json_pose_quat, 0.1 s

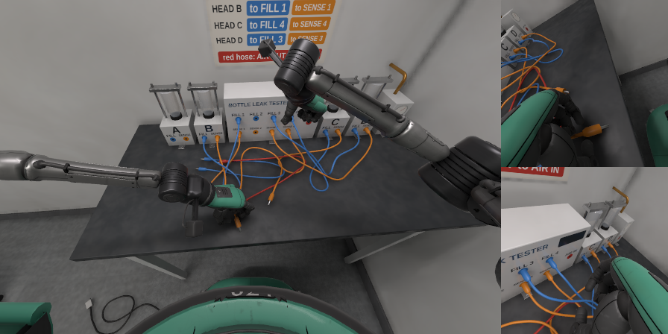R 528 -125 1049, 22 14 -97, 56 -83 1, 14, tips 18 27 106, 17 67 108, 6 44 74, -10 40 66, -22 39 59. L 304 44 870, -12 -4 -99, -37 93 1, 13, tips 17 -27 106, 17 -67 108, 6 -44 74, -10 -40 66, -21 -39 59. Base. Head 0 47. Camera 109 0 1351, 63 0 -78, 0 -100 0
{"right": {"position": [0.528, -0.125, 1.049], "rotation": [0.034, -0.947, -0.294, -0.127], "gripper": 0.014, "thumb": [0.018, 0.027, 0.106], "index": [0.017, 0.067, 0.108], "middle": [0.006, 0.044, 0.074], "ring": [-0.010, 0.040, 0.066], "little": [-0.022, 0.039, 0.059]}, "left": {"position": [0.304, 0.044, 0.870], "rotation": [0.062, 0.186, -0.981, 0.009], "gripper": 0.013, "thumb": [0.017, -0.027, 0.106], "index": [0.017, -0.067, 0.108], "middle": [0.006, -0.044, 0.074], "ring": [-0.010, -0.040, 0.066], "little": [-0.021, -0.039, 0.059]}, "base": [0.000, 0.000, 0.000], "head": [0.001, 0.821]}

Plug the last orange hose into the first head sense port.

{"right": {"thumb": [0.017, 0.026, 0.107], "ring": [-0.010, 0.040, 0.065], "little": [-0.021, 0.039, 0.059]}, "left": {"position": [0.303, 0.041, 0.866], "rotation": [0.007, 0.187, -0.982, 0.001], "middle": [0.006, -0.044, 0.075], "little": [-0.021, -0.039, 0.060]}}
